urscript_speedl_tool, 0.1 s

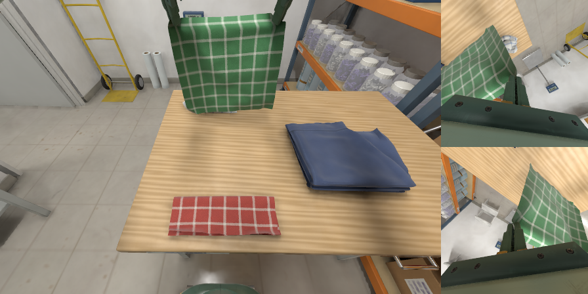R 136 95 479, -1 83 56, -67 41 -62, 2. L -109 98 482, 0 84 55, -67 -40 62, 2. Base. Head 0 50. Camera 1251, 0 77 64, 100 0 0

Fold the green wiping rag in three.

speedl(in_tool([0.061, 0.068, 0.153, -0.09, 0.06, 0.01]), a=5) # right
rq_move(250) # right
speedl(in_tool([0.066, -0.060, 0.154, 0.02, 0.03, 0.00]), a=5) # left
rq_move(255) # left
set_base([0.000, 0.000, 0.00])
set_head([0.00, 0.00])
